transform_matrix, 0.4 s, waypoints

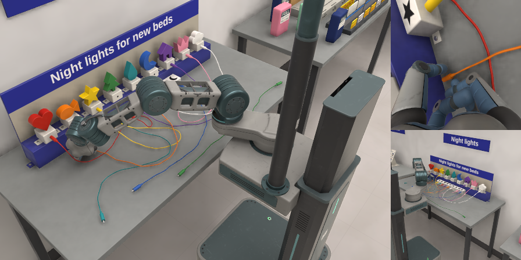R 624 422 5, 49 -22 -84, -35 84 -42, 18, tips 0 -39 157, -16 0 127, 0 -2 144, 22 0 96. Base. Camera -391 924 1056, 49 -56 -67, -75 -66 0
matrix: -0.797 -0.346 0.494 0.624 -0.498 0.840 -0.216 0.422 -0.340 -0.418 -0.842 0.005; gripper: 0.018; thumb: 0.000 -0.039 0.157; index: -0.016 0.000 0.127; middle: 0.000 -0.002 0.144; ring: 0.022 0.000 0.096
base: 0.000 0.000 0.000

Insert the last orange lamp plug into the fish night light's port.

matrix: -0.799 -0.348 0.491 0.624 -0.501 0.837 -0.221 0.422 -0.334 -0.422 -0.843 0.005; gripper: 0.000; thumb: 0.000 -0.027 0.158; index: -0.017 0.000 0.127; middle: 0.000 -0.011 0.137; ring: 0.023 0.000 0.099
base: 0.000 0.000 -0.001
